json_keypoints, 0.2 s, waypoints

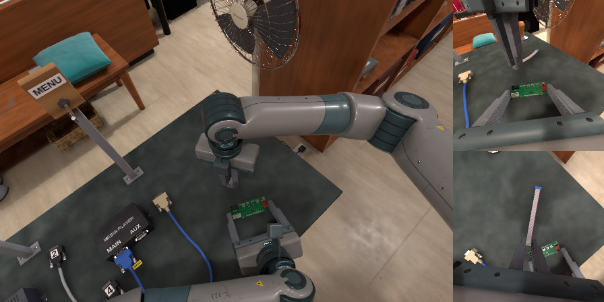R 609 -209 52, -2 3 -100, -86 -51 0, 16. L 522 -197 18, 69 -33 -64, -43 -90 0, 99. Camera 381 -60 678, 42 -28 -86, -66 -75 -8
{"right": {"points": [611.4, -213.6, 171.9, 624.5, -200.2, 52.1, 593.7, -218.7, 52.0]}, "left": {"points": [438.7, -157.1, 95.0, 495.7, -250.8, 18.0, 547.3, -143.2, 17.7]}}

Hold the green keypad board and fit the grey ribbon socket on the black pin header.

{"right": {"points": [583.7, -190.3, 171.9, 588.4, -181.1, 51.9, 575.6, -196.8, 51.9]}, "left": {"points": [438.6, -158.0, 95.2, 496.8, -249.5, 18.0, 546.0, -145.1, 17.5]}}
